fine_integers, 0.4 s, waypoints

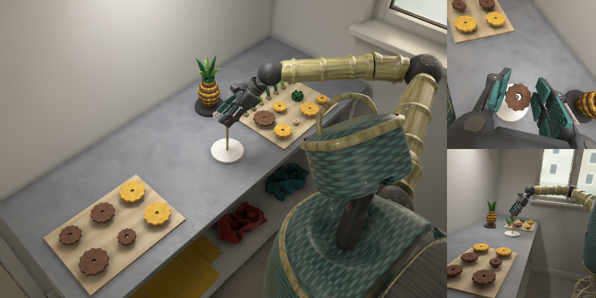R 702 -244 975, 37 53 -76, 81 -59 -1, 47. Base. Camera -132 499 1997, 51 -45 -73, -66 -75 -1
70192,-24372,97509,-23911,-12096,-8685,4696,0,0,0

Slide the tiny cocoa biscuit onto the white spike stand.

70136,-24376,89937,-23949,-11994,-8714,4475,-5,0,-5
